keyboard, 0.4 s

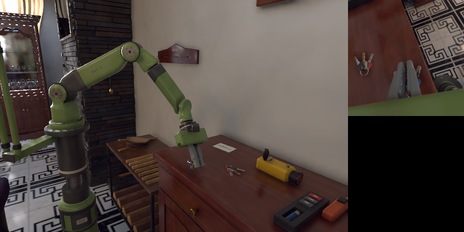R 94 371 668, 25 81 -52, -89 -2 -46, 8. Camera 1216, 0 26 96, 100 -1 0

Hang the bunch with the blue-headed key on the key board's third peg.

> a6 r64 w46 k6 q23 j5 x7
